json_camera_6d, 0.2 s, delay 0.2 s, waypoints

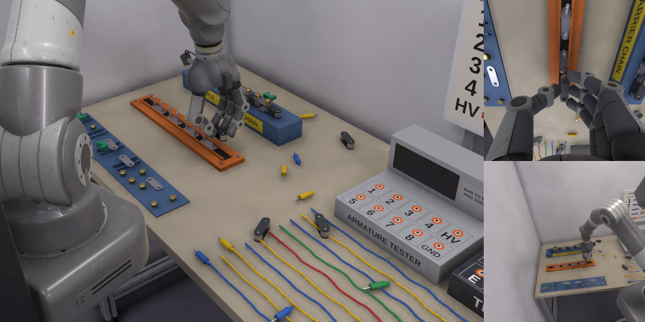R -55 -79 1347, 7 81 58, 79 -40 47, 13, tips 0 -18 175, 30 14 177, 0 18 178, -30 15 177. Camera 1557, -3 -83 -55
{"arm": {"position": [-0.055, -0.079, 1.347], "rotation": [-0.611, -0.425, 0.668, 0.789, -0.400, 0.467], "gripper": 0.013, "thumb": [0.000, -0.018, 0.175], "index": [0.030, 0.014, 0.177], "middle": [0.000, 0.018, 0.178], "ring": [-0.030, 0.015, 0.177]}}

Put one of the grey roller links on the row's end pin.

{"arm": {"position": [-0.059, -0.076, 1.350], "rotation": [-0.611, -0.427, 0.667, 0.789, -0.396, 0.470], "gripper": 0.000, "thumb": [0.000, -0.011, 0.172], "index": [0.030, 0.012, 0.176], "middle": [0.000, 0.011, 0.176], "ring": [-0.030, 0.012, 0.176]}}
